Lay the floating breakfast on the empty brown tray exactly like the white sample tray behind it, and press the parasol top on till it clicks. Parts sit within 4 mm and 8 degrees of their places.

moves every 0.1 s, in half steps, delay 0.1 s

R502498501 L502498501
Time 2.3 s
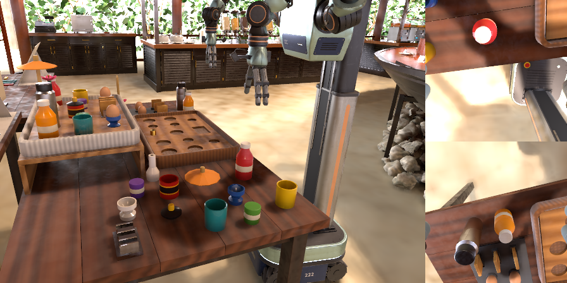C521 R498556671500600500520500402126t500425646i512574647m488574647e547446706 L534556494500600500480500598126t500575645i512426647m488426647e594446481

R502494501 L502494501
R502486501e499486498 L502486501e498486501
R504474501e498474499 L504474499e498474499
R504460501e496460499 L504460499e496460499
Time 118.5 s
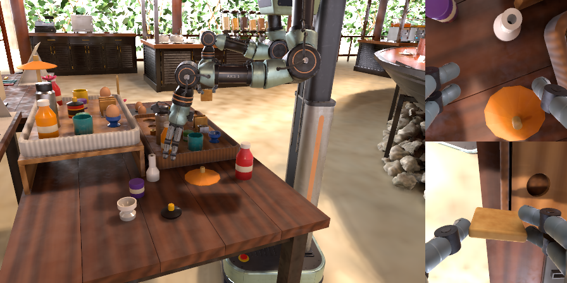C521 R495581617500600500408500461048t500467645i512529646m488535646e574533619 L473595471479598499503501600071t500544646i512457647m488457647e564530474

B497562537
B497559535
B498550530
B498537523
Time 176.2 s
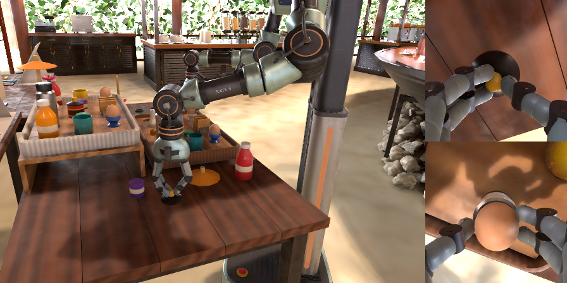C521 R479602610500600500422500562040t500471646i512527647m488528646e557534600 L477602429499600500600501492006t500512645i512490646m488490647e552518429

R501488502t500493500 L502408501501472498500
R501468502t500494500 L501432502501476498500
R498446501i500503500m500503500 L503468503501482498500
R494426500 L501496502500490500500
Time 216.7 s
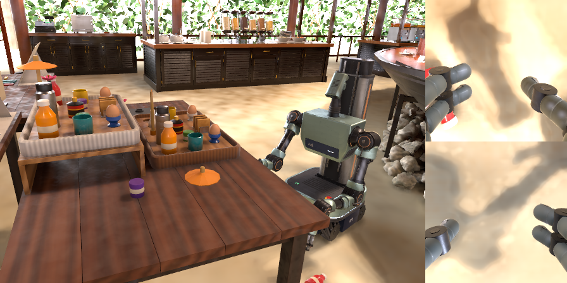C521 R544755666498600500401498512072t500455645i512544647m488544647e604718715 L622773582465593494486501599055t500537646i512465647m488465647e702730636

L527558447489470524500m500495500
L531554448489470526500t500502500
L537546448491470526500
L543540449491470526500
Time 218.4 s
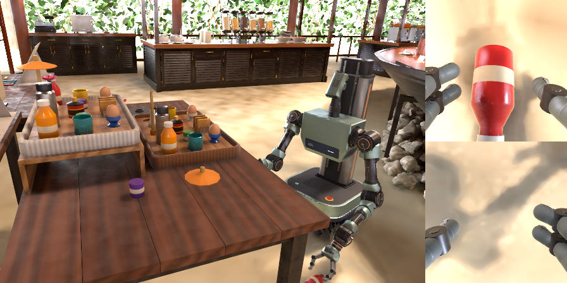C521 R544755666498600500401498512072t500455645i512544647m488544647e604718715 L640795557442571459443500582069t500544646i512457646m488457647e729729633

L500552500
L500534500
L500516500
hold
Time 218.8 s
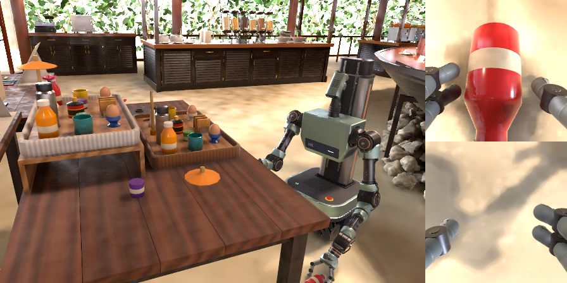C521 R544755666498600500401498512072t500455645i512544647m488544647e604718715 L640805557442570459443500582069t500544646i512457646m488457647e724730632

hold
hold
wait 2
L499498498
L499498498501502502500
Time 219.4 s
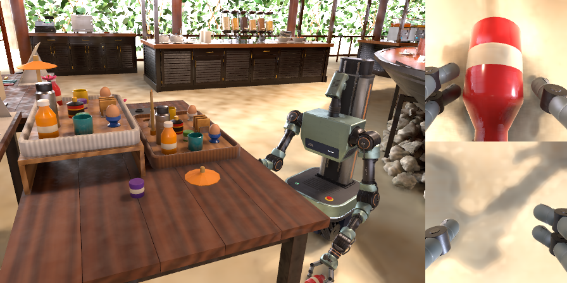C521 R544755666498600500401498512072t500455645i512544647m488544647e604718715 L640806557442571459443500582069t500544646i512457646m488457647e723730632

L498498499
L500498500500500500500
hold
Lt500496500i500504500m500504500
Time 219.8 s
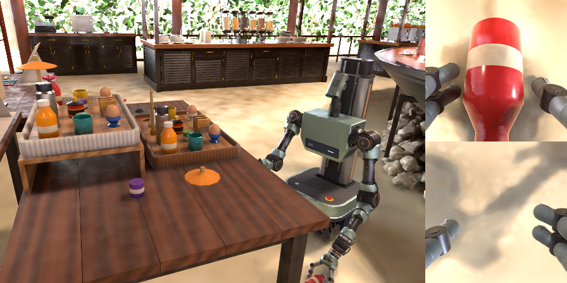C521 R544755666498600500401498512072t500455645i512544647m488544647e604718715 L640806557441570460443499582069t500544646i512457646m488457647e723730632

Lt500488500i500512500m500512500
Li500512500m500512500
Lt500488500i500512500m500512500
Lt500499500i500501500m500501500
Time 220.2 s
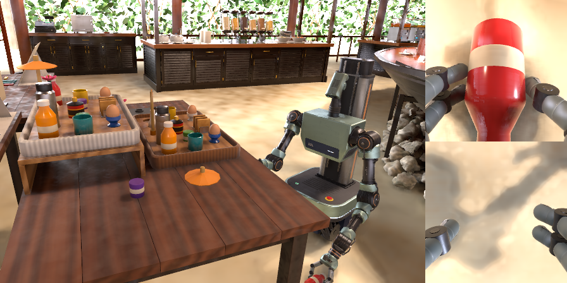C521 R544755666498600500401498512072t500455645i512544647m488544647e604718715 L640806557441570460443500582051t500535646i512466647m488467647e723730632

Lt500494498i500504499m500503499
Lt500488496i500508498m500507498
Lt500485496i500511498m500510498
Lm500510498
Lt500485497i500512498m500512498
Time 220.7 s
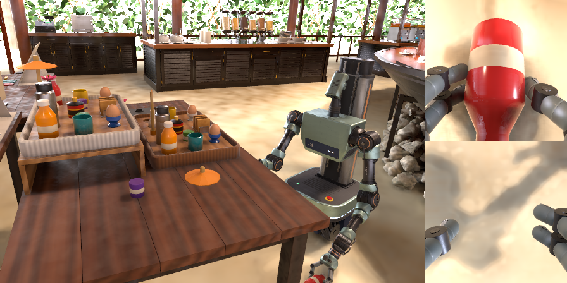C521 R544755666498600500401498512072t500455645i512544647m488544647e604718715 L640806557441570460443499582049t500533645i512467647m488467647e723730632

L500494500
L500476500
L500456500498502499500
L501440498494508492500
L502438499490514483500
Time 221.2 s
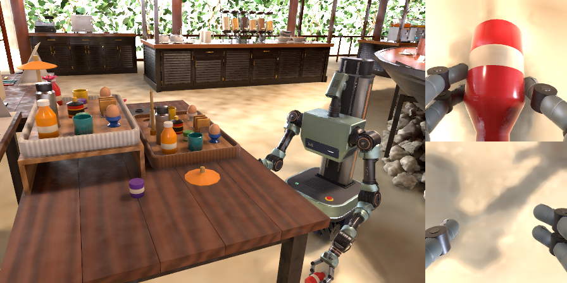C521 R544755666498600500401498512072t500455645i512544647m488544647e604718715 L640801557442571460444500583049t500533645i512467647m488467647e725730632

L503444497486518475500
L502456499485520471500
L502464499485520471500
L502468499487520472500
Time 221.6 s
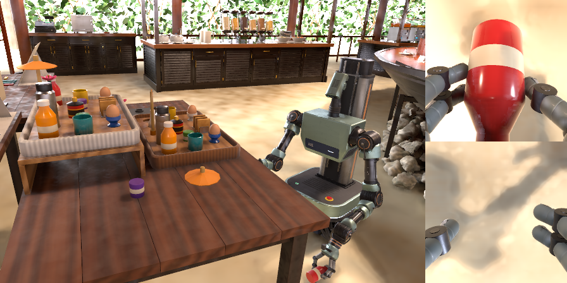C521 R544755666498600500401498512072t500455645i512544647m488544647e604718715 L641791556450577460457517588049t500533645i512467647m488467647e728729632

L503472497487520472500
L501472496486522469500
L501476498488520470500
L502476499488520470500
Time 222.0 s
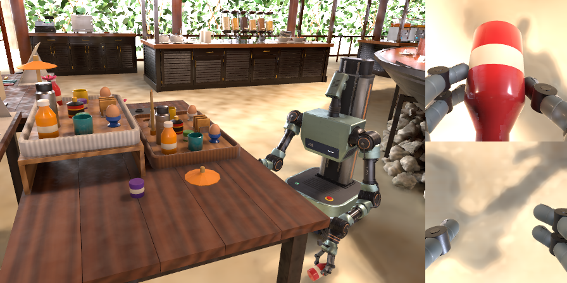C521 R544755666498600500401498512072t500455645i512544647m488544647e604718715 L641787556459582460473531591049t500533645i512467647m488467647e725729631

L502476499489520470500
L502478499489520470500
L501480498489520470500
L502480499490520468500
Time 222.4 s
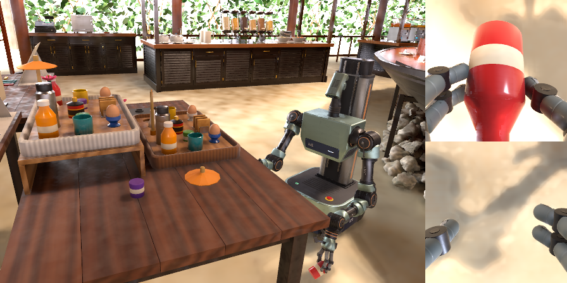C521 R544755666498600500401498512072t500455645i512544647m488544647e604718715 L642782555473586458497543590049t500533645i512467647m488467647e720730631

L503480497490520468500
L503480497490520466500
L505484497492518467500
L502484499494518467500
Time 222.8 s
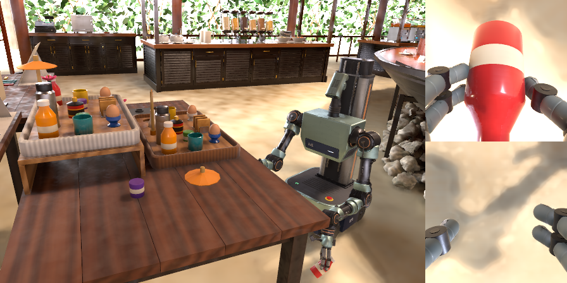C521 R544755666498600500401498512072t500455645i512544647m488544647e604718715 L643779555487588455520547586049t500533645i512467647m488468647e713730632

L502484499494518467500
L502482499494518467500
L505484497495518465500
L505484497495516465500
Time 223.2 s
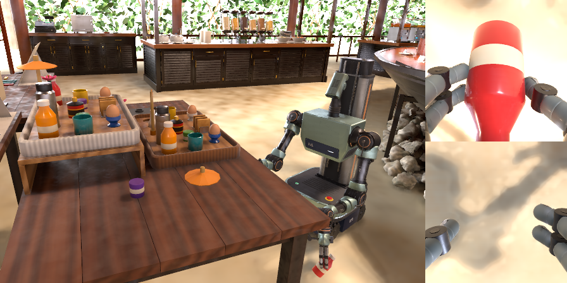C521 R544755666498600500401498512072t500455645i512544647m488544647e604718715 L644777554501588452541543580049t500533645i512467647m488468647e705729633

L505484495495516465500
L505486497497516464500
L505486495499516465500
L505486495499514465500
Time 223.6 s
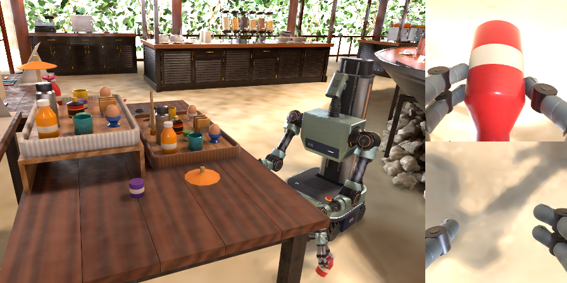C521 R544755666498600500401498512072t500455645i512544647m488544647e604718715 L646774553517584449560532573049t500533645i512467647m488468647e698728634

L507488496499512465500
L509488496499512465500
L510488492499512465500
L510488492501510465500
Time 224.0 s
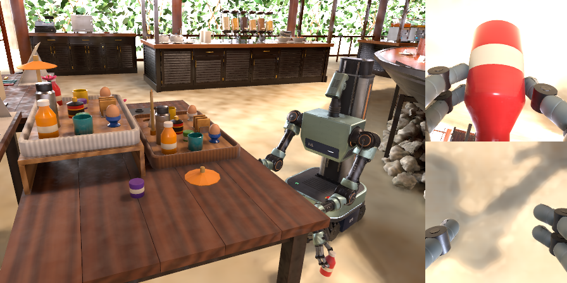C521 R544755666498600500401498512072t500455645i512544647m488544647e604718715 L648772552533578447572515567049t500533645i512467647m488468647e691726633

L510490494502508471500
L510492494501506480500
L507494498501502488500
hold
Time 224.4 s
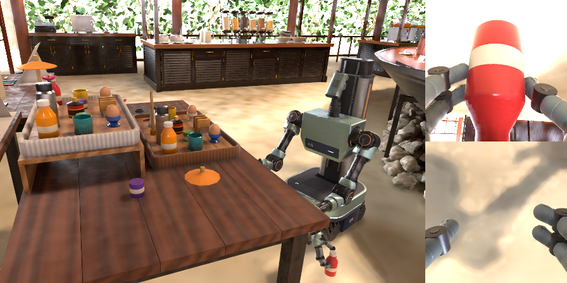C521 R544755666498600500401498512072t500455645i512544647m488544647e604718715 L650771551544571446577500563049t500533645i512467647m488468647e687724632

hold
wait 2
R500494500 L500494500
R500488500e500490500 L500488500e502492501
R500480500e500482500 L502480501e502484501
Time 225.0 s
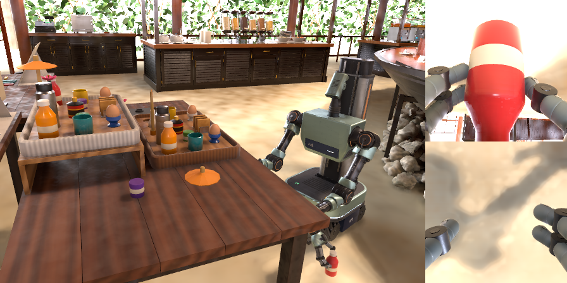C521 R544755666498600500401498512072t500455645i512544647m488544647e604718715 L650770550545571446577499564049t500533645i512467647m488467647e686724631

R502474501e500474500 L502472501e500474500
R502468501e500468500 L500466500e500468500
R500462500e500462500 L500460500e498462499
R500454500e498456499 L500452500e500458500
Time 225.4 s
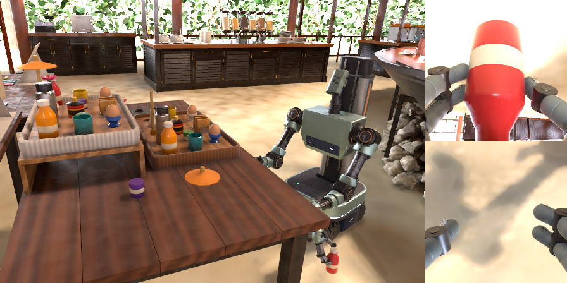C521 R544750666498600500401498512072t500455645i512544647m488544647e604713715 L650765550545571446577500564049t500533645i512467647m488467647e686719631

R499448502e498454499 L500446500e500456500
R501442502e496454499 L500442500e500456500
R502450501e498456499 L500448500e500456500
R500454500e499456498 L499452502e500456500
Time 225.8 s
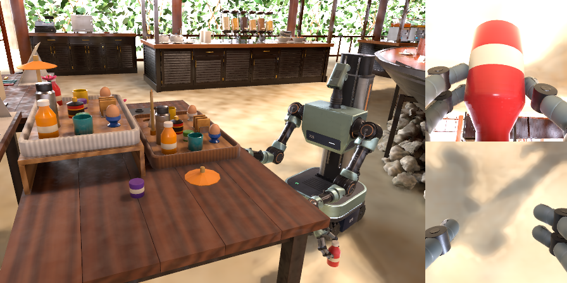C521 R544739666498600500401498512072t500455645i512544647m488544647e604704714 L650754550545571446577500563049t500533645i512467647m488467647e686710631

R500456500e498456499 L499456502e500456500
R500454500e498454499 L500452500e500456500
R502454501e500456500 L502452501e500456500
R502458501e500458500 L500456500e500458500
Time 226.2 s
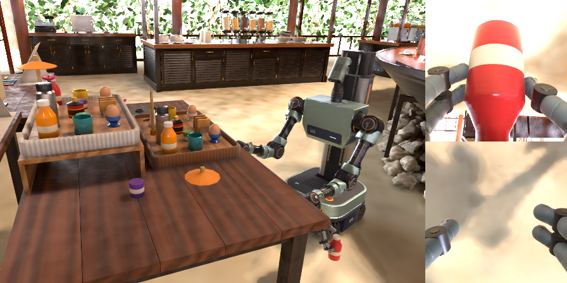C521 R544731666498600500401498512072t500455645i512544647m488544647e604695714 L650747550545571446577500564049t500533645i512467647m488467647e686702632

R499454502e498456499 L499454502e500458500
R500456500e498456499 L500456500e500458500
R500456500e500456500 L502456501e500458500
R502458501e500456500 L502458501e500456500
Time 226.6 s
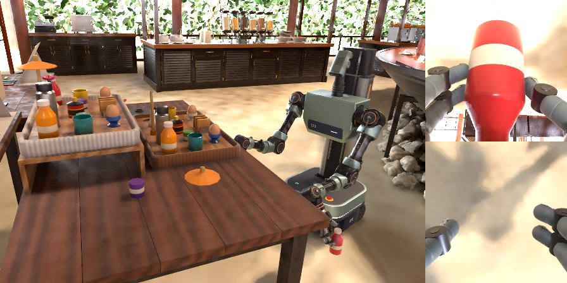C521 R544723666498600500401498512072t500455645i512544647m488544647e604687714 L650738550545571446577500564049t500533645i512467647m488467647e686693632

R501454502e500456500 L499452502e500456500
R501454502e498456499 L499450502e498456499
R500454500e498456499 L500452500e498456499
R500456500e498456499 L500456500e500456500
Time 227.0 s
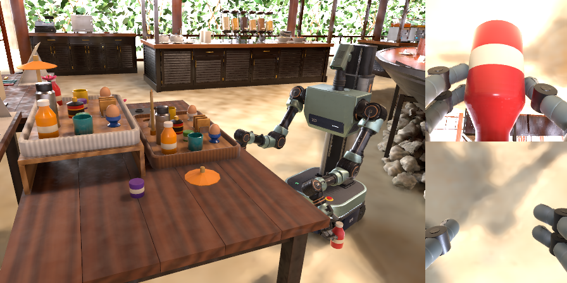C521 R544713666498600500401498512072t500455645i512544647m488544647e604678714 L650728550545571446577500564049t500533645i512467647m488467647e686684632

R500456500e498456499 L500456500e500456500
R502456501e500456500 L499454502e500456500
R502456501e500456500 L499454502e500456500
R502456501e500456500 L502456501e500456500
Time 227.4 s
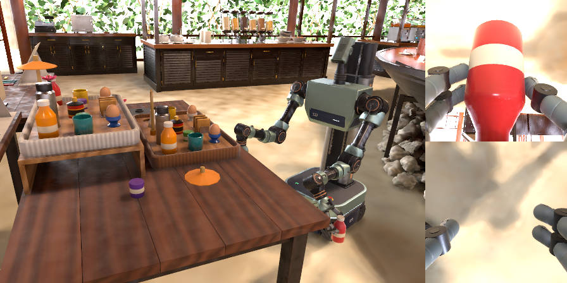C521 R544704666498600500401498512072t500455645i512544647m488544647e604669714 L650720550545571446577500564049t500533645i512467647m488467647e686676632

R499452502e498454499 L502450501e500454500
R499454502e498454499 L502452501e500456500
R500456500e498454499 L500452500e498456499
R502456501e501456498 L500456500e498456499
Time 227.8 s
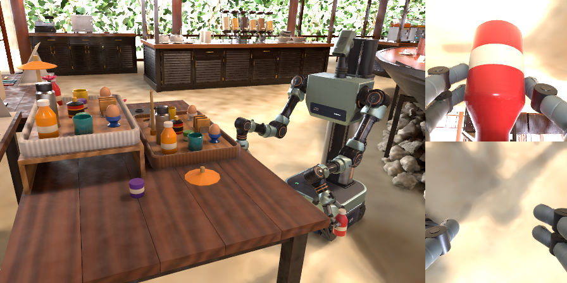C521 R544695666498600500401498512072t500455645i512544647m488544647e604661714 L650711550545571446577500564049t500533645i512467647m488467647e686667632

R502454501e499456498 L500452500e498456499
R501454502e498456499 L499454502e498456499
R500454500e498454499 L499452502e498456499
R500456500e498454499 L499456502e500456500
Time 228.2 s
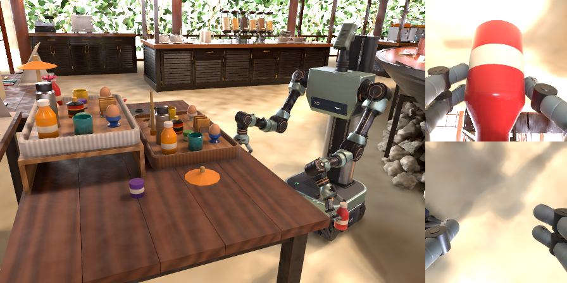C521 R544687666498600500401498512072t500455645i512544647m488544647e604652714 L650702550545571446577499564049t500533645i512467647m488467647e686658632

R502456501e498456499 L502454501e500456500
R501456502e500456500 L502456501e500456500
R501454502e498454499 L502452501e498456499
R500456500e498454499 L499454502e498456499
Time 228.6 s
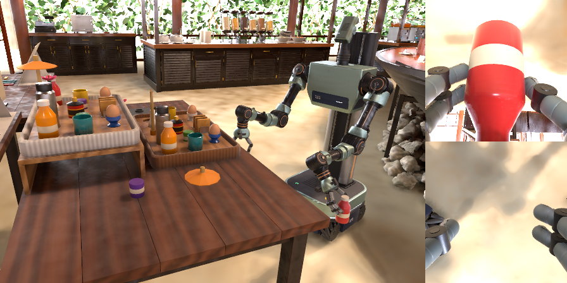C521 R544678666498600500401498512072t500455645i512544647m488544647e604643714 L650693550545571446577500564049t500533645i512467647m488467647e686649632

R502456501e499456498 L500454500e498456499
R502454501e499456498 L500454500e498456499
R501452502e498456499 L502452501e500456500
R500454500e498456499 L501454502e500456500
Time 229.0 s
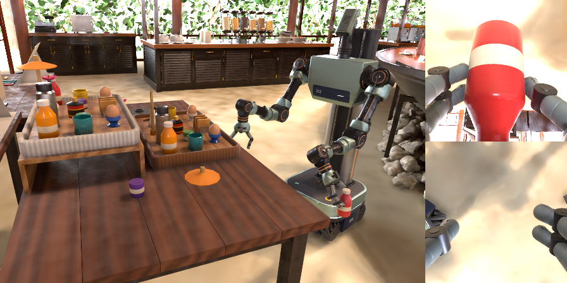C521 R544669666498600500401498512072t500455645i512544647m488544647e604634714 L650684550545571446577500564049t500533645i512467647m488467647e686640632

R499456502e498456499 L501454502e498456499
R502458501e498456499 L499456502e498456499
R501462502e500458500 L500460500e499456498
R502470501e502460501 L500468500e499458498
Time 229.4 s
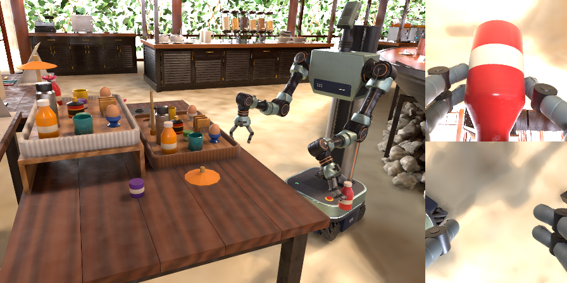C521 R544661666498600500401498512072t500455645i512544647m488544647e604625714 L650676550545571446577500564049t500533645i512467647m488467647e686632632

R501478502e500468500 L502476501e499468498
R502484501e500482500 L501482502e498482499
Re498492499 Le500492500
hold
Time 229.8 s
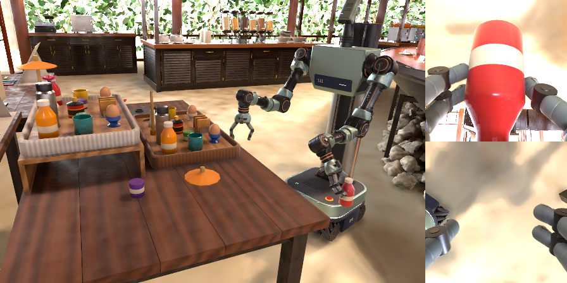C521 R544657666498600500401498512072t500455645i512544647m488544647e605619715 L650672550545571446577499564049t500533645i512467647m488467647e686625631

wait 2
L500494500
R501492502 L500490500
R501484502e498486499 L500484500e498488499
R499478502e498476499 L501476502e500478500
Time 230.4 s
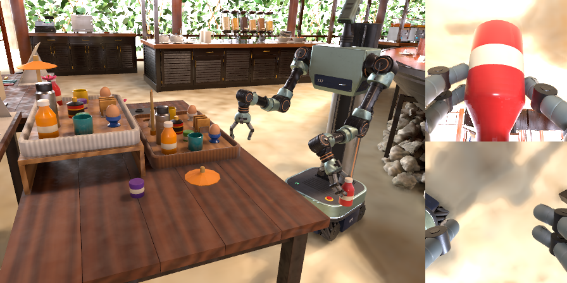C521 R544656666498600500401498512072t500455645i512544647m488544647e605619715 L650672550545571446577499564049t500533645i512467647m488467647e686625631

R500470500e499468498 L501470502e500470500
R502466501e499464498 L501464502e498466499
R502458501e499458498 L500458500e499458498
R501452502e498454499 L500452500e499454498
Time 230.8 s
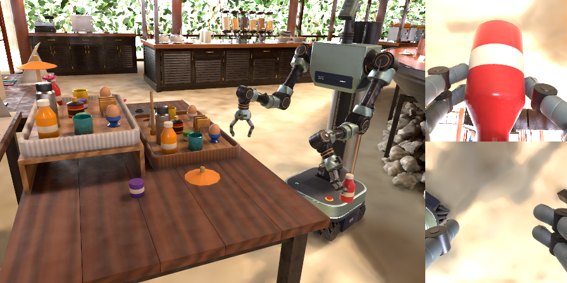C521 R544651666498600500401498512072t500455645i512544647m488544647e604614715 L650666550545571446577500564049t500533645i512467647m488467647e686620632

R501448502e497454497 L502446501e498456499
R501446502e497454497 L501442502e500458500
R502446501e497454497 L501446502e498456499
R502452501e499454498 L501454502e498456499
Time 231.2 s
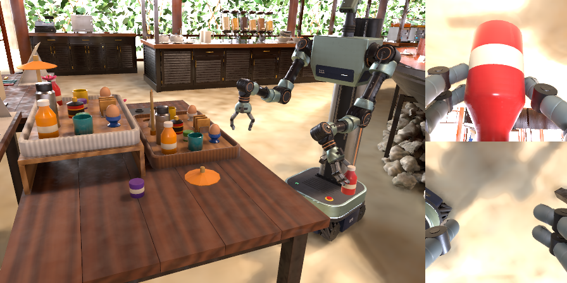C521 R544641666498600500401498512072t500455645i512544647m488544647e604605715 L650656550545571446577500564049t500533645i512467647m488467647e686611632

R500456500e499454498 L500454500e499454498
R499456502e498456499 L500454500e499456498
R501454502e498456499 L500452500e498456499
R501456502e499456498 L501456502e498456499
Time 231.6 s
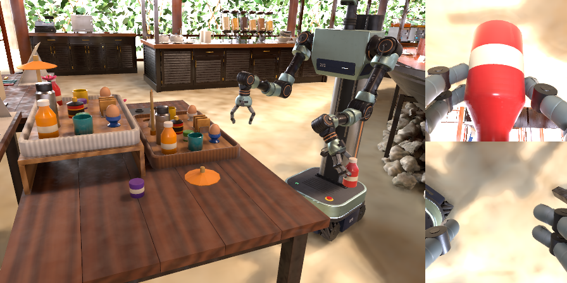C521 R544632666498600500401498512072t500455645i512544647m488544647e604596714 L650647550545571446577500564049t500533645i512467647m488467647e686602632

R502456501e499454498 L501454502e498456499
R502454501e499454498 L501454502e498454499
R502452501e499454498 L501450502e498454499
R501454502e498454499 L501452502e498454499
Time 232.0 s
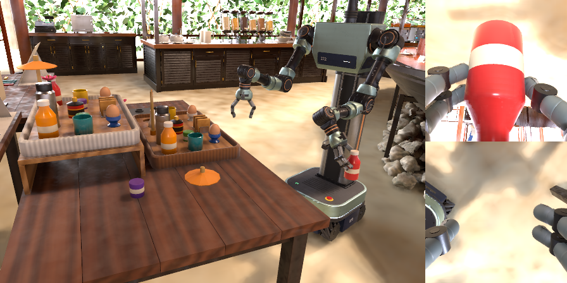C521 R544623666498600500401498512072t500455645i512544647m488544647e604587714 L650638550545571446577500564049t500533645i512467647m488467647e686593632

R501454502e498454499 L502454501e499454498
R501454502e499454498 L500452500e499456498
R502452501e499454498 L500450500e499456498
R502454501e499456498 L501452502t500486497i500512497m500512497e498456499
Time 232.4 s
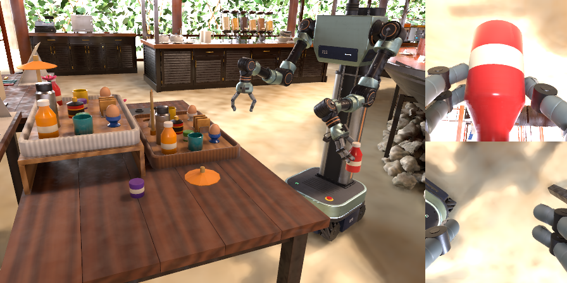C521 R544615666498600500401498512072t500455645i512544647m488544647e604578715 L650631550545571446577499564049t500533645i512467647m488467647e686584632

R502454501e499454498 L501454502e498454499
R501456502e498454499 L501456502e498454499
R501458502e498454499 L499456502e499454498
R499452502e496452499 L502450501e499454498
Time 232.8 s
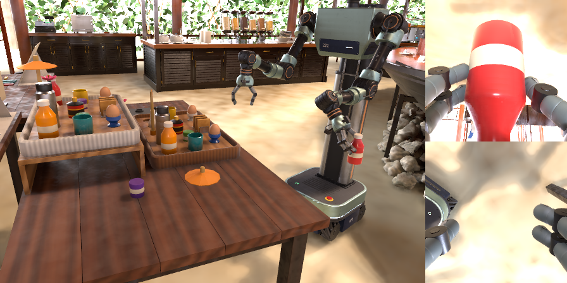C521 R544605666498600500401498512072t500455645i512544647m488544647e604569714 L650621550545571446577500564048t500533646i512468646m488468646e686576632

R502454501e499454498 L502450501e499454498
R502454501e499454498 L502454501e499456498
R502458501e499456498 L501458502e498456499
R501454502e496454499 L499452502e498456499
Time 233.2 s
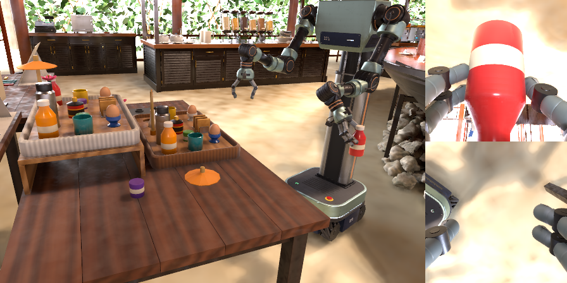C521 R544597666498600500401498512072t500455645i512544647m488544647e604560714 L650612550545571446577500564048t500533646i512468646m488468646e686567632

R501454502e498456499 L501452502e498456499
R501452502e498454499 L501450502e499454498
R501454502e499454498 L501454502e499456498
R501456502e499454498 L502454501e497454497
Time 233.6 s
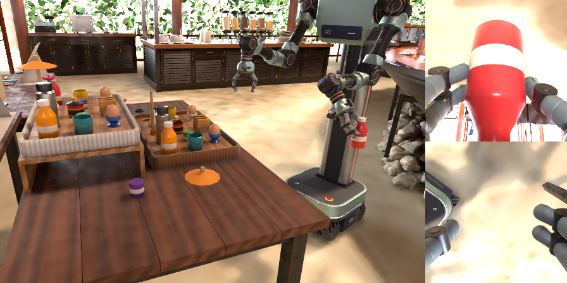C521 R544589666498600500401498512072t500455645i512544647m488544647e604552714 L650604550545571446577500564048t500533646i512468646m488468646e686558632

R501456502e499454498 L502456501e499454498
R502456501e499454498 L501454502e499456498
R502454501e499454498 L499452502e498454499
R502454501e499454498 L501452502e497456497
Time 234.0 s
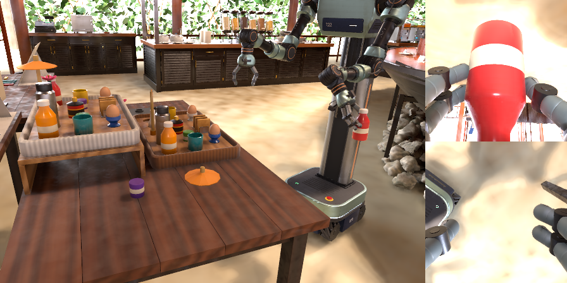C521 R544580666498600500401498512072t500455645i512544647m488544647e604543715 L650595550545571446577500564048t500533646i512468646m488468646e686549632

R501456502e498456499 L502454501e499456498
R501454502e498456499 L501454502e499456498
R501454502e498454499 L501454502e499454498
R501454502e499454498 L501452502e499454498
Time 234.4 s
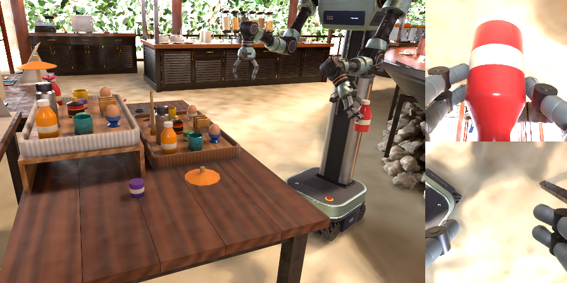C521 R544570666498600500401498512072t500455645i512544647m488544647e604534714 L650585550545571446577500564048t500533646i512468646m488468646e686540632

R501456502e499454498 L502454501e499454498
R501462502e499456498 L501460502e497456497
R504466501e500456500 L501466502e497454497
R504474501e500466500 L501474502e497464497
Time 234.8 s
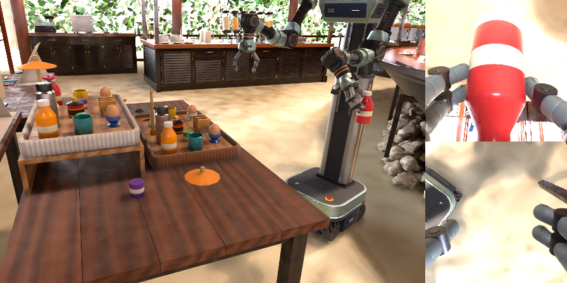C521 R544561666498600500401498512072t500455645i512544647m488544647e604525715 L650577550545571446577500564048t500533646i512468646m488468646e686531632

R501482502e499478498 L502480501e497478497
R501490502e496490499 L500486500e499490498
hold
hold
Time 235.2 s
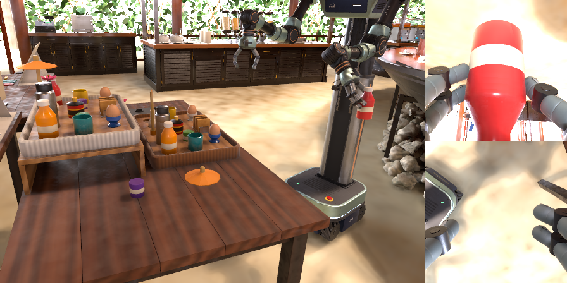C521 R544558666498600500401498512072t500455645i512544647m488544647e605521715 L650573550545571446577499564048t500533646i512468646m488468646e686526632

L501496502
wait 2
Rt500499500i500502500m500502500
Rt500491502i500509502m500509502
Rt500481502i500516502m500516502
